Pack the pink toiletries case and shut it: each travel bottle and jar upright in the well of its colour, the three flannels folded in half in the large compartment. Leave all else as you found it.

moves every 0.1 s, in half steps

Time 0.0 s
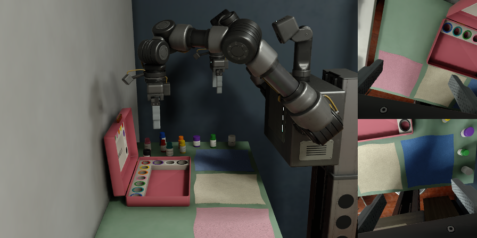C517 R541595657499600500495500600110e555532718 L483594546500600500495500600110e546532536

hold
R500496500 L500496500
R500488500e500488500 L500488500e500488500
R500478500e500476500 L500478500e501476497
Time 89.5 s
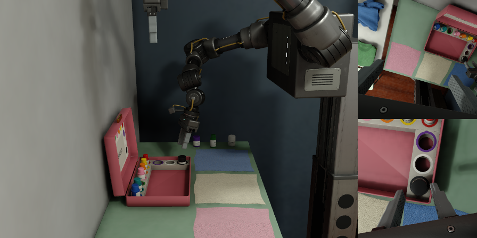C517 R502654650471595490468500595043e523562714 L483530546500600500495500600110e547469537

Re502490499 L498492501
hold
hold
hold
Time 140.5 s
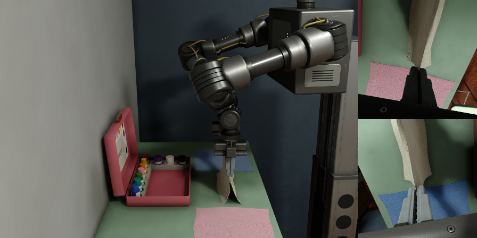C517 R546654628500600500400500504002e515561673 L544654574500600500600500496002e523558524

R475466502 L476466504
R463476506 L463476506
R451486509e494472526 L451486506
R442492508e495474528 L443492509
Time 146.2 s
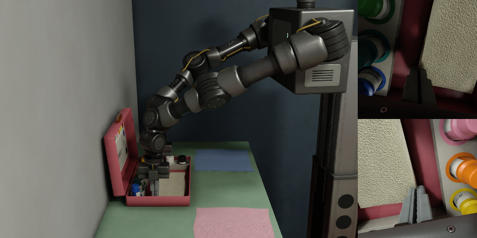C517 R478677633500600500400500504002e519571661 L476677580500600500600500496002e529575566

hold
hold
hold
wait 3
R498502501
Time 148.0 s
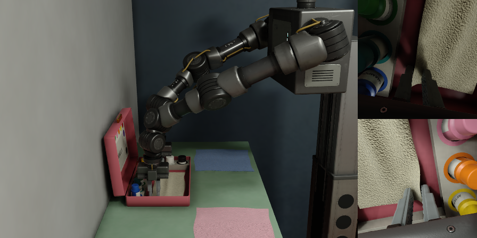C517 R478678633500600500400500504015e520571660 L476677580500600500600500496016e529576567

hold
hold
R500496500 L497498499
R500494500 L497494499
R496490501 L496490501
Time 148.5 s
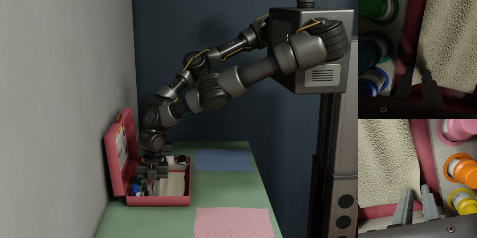C517 R477677633500600500400500504015e519571661 L475677580500600500600500496016e529576568

R493486500 L493484500
R493478500 L493478500
R496470501 L496470501
R497462499 L500462500
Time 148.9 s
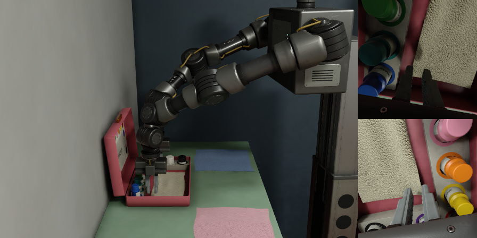C517 R476672633499600500400499504015e518567662 L474672580500600500600500496016e527572566

R504454499e481456525 L504456499
R512448499 L512448499
R519444499499498498503 L520444501
R527450504499496498500 L534448504502496499500e478450432
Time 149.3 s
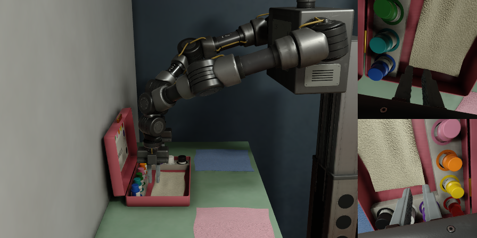C517 R479661633500600500400500503018e514558669 L477661580499600500600501496016e521561552

R534458508502494499503 L547458509502492499505
R541470514500490500500 L561470519499488498500
R546482517500486500504 L570482525499486498509
R549490522499482498500 L580488528500484500500
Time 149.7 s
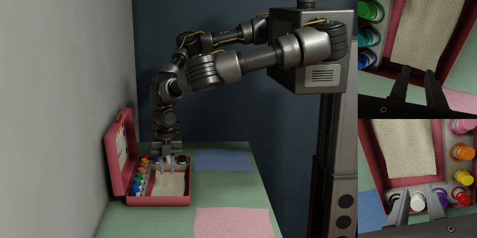C517 R488655636499600500400499495025e513552679 L490655584499600500600501505025e520555542

R549492522499482498503 L582492529502482499503
R551492521500482500500e500484536 L582494529501482497500
R551492521502482499504 L581494530499482498504e502504499
R552492523502482499500 L582492532500484500500
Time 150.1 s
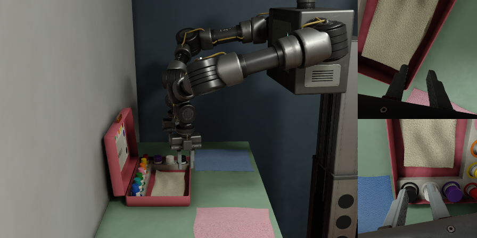C517 R498653641500600500402500481032e513549687 L507653591499600500598501519032e520557538

R550492524499482498504 L582492532500482500504
R549492522499482498500 L582494532501482497500e499500520
R549492522500482500504 L582494532501482497504e496490529
R551494521500482500500 L582492529500482500500e495484539
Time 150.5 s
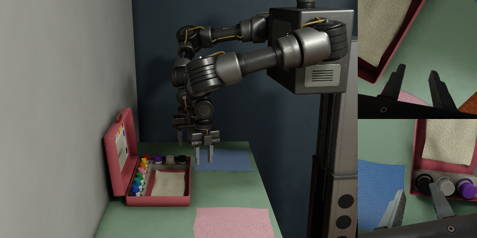C517 R509652646499600500405499468040e514547695 L525652597500600500595500532040e520557542

R551494521502482499500 L581492527500482500503e498490543
R545494520502484499500 L573492525499484498500e501502540
R538494517500488500504 L563494522499486498500e501500540
R528496513499492498500 L546496517e500496532
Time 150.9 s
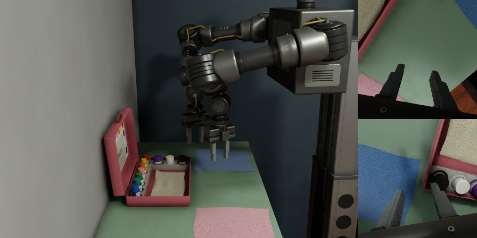C517 R518650650499600500409499459044e514546699 L539650603499600500591501542043e520556551

R517498508499494498500 L527498511500494500500e501498519
L512500504e500498507
hold
hold
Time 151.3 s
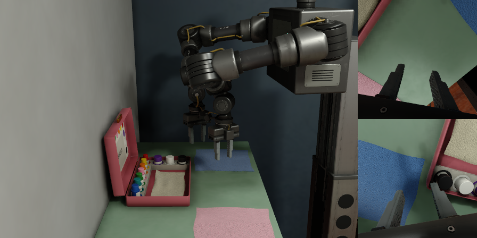C517 R519651650500600500410500457044e515546701 L542650603499600500590501544043e520556554

R500498500
B500500499
B500500492
B500500479
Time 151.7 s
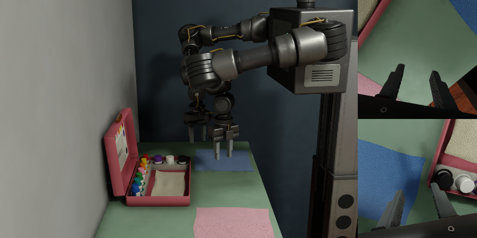C517 R520650652500600500409500458044e515546701 L542650605500600500591500542043e520556554

R501500502 L499500503 B500500463
B500500450
L502498506 B500500439
R503500505 B500500432
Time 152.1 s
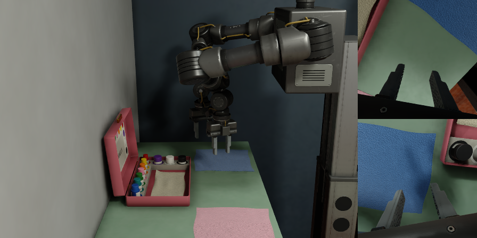C517 R527650668500600500404500473044e529546716 L541650619500600500596500527043e513556570

L501500502500502500500 B500500428
L502500499 B500500427
B500500431
B500500438
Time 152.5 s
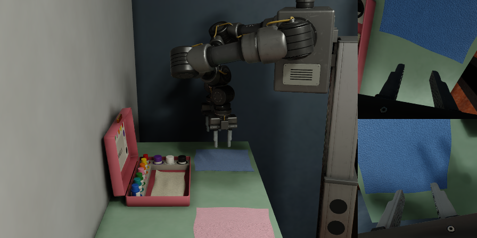C517 R542650688500600499400500494044e554546735 L545650636500600500600500506043e506556595

B500500448
R499500498 B500500460
R498500497 B500500474
L498500497 B500500489
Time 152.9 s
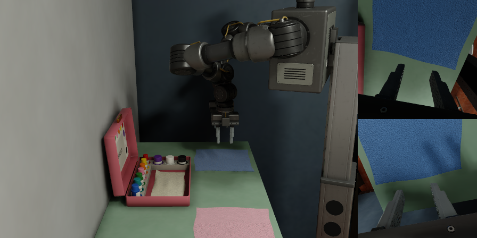C517 R550650697500600499400500504044e569546743 L548650645500600500600500495043e505556610

R497498495 L497500495
hold
L499500498500498500500
hold
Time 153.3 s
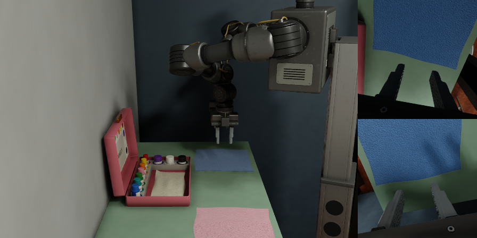C517 R550650696500600500400500504044e570546743 L547650644500600500600500496043e505556610

hold
hold
R500500500
hold
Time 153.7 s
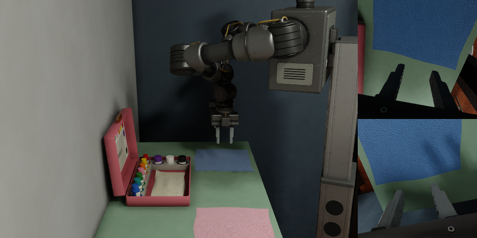C517 R550650696500600499400500504044e569546743 L548650644500600500600500496043e505556610

hold
hold
R501506502 L500506500
R501514502 L500514500
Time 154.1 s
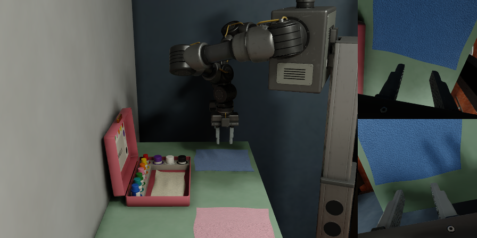C517 R550651697500600499400500504044e570546743 L548651644500600500600500496043e505556610

R503528501 L500528500
R502540499 L500540500
R501552502 L500552500
R503558501 L500558500
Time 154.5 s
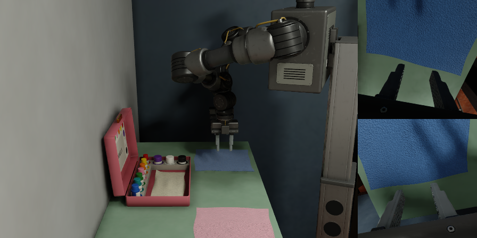C517 R550660697500600500400500504044e570552742 L547661645500600500600500496043e507562610

R504560502 L502560499
R502558503 L502558499
R504556502e502536489 L500556500e515534497
R503550501 L500550500
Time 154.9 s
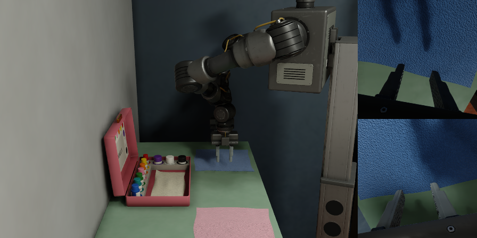C517 R551673697500600499400500504044e571561739 L547673645500600500600500496043e510571608

R502540499 L500540500
R500530500e512532497 L502532499
R501522502e514528500 L500522500
R501516502e513522501 L502514499
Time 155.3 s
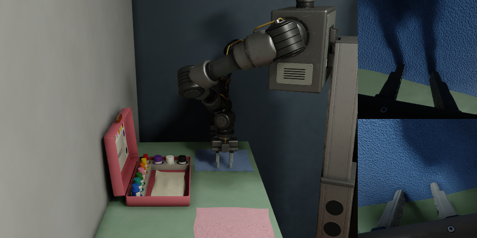C517 R551679697500600499400500504044e573568738 L548679644500600500600500496043e512576608

R500508500 L500508500
R500504500 L500504500
R500502500
hold
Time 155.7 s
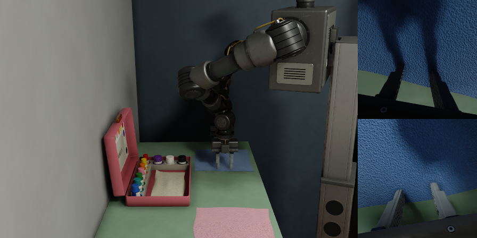C517 R551680697500600500400500504044e574569738 L548680644500600500600500496043e512576608

hold
L500502500
R500504500500500500492 L500502500500500500492
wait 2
R500502500500500500492
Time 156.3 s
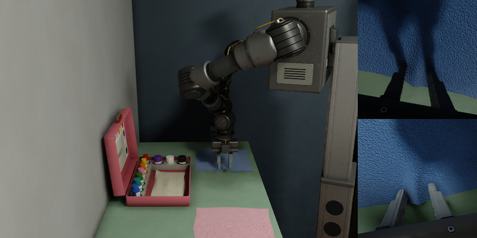C517 R551680697500600500400500504031e574569738 L548680644500600500600500496036e512576608

L497502499500500500492
R500504500500500500492
L500502500500500500492
R500502500500500500492
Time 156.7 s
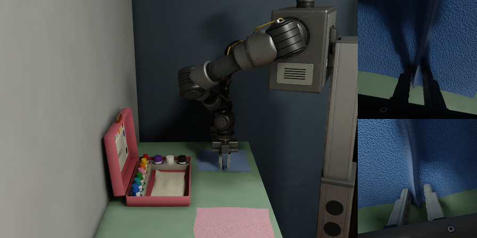C517 R551680697500600500400500504017e574569738 L548680644500600500600500496020e512576608

L500502500500500500492
R500504500499500498494
L500502500500500500495
R502502499500500500497
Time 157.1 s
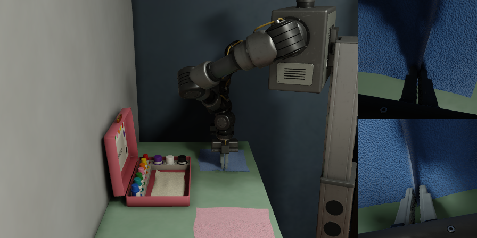C517 R551680697500600499400500504004e573569738 L548680644500600500600500496004e512577608

L500502500500500500497
R500504500500500500497
hold
hold
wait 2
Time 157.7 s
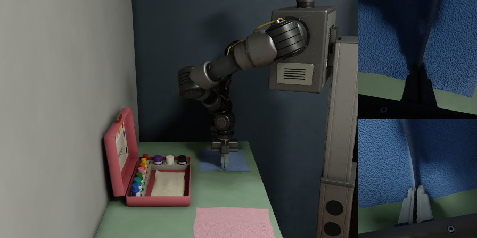C517 R551680697500600500400500504002e574569738 L548680644500600500600500496002e512577608

R500498500 L500496500
R500490500 L500490500
R500478500 L500478500
R500466500 L500466500
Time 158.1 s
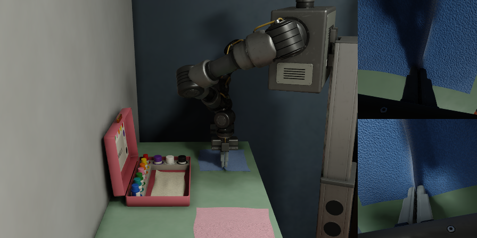C517 R551677697500600500400500504002e574568739 L548677645500600500600500496002e511575608

R500456500 L499456498
R500452500 L500452500
R500450500 L500450500e488462511
R500450500 L500452500
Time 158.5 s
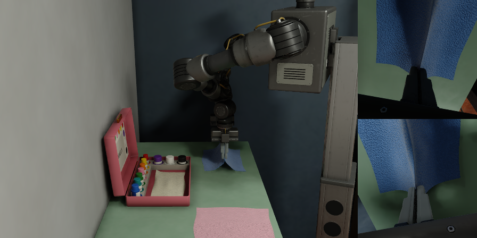C517 R551666697500600500400500504002e573562742 L548666644500600500600500496002e508569608

R500450500 L500450500
R500450500 L500450500
R500450500e495462506 L501450497
R502452499e495460506 L501452497
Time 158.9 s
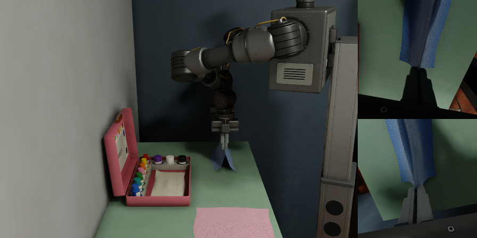C517 R551656697500600500400500504002e573554744 L548656644500600500600500496002e506561609

R502456499 L500454500
R500462500 L500462500
R500472500 L500474500
R500482500 L500484500
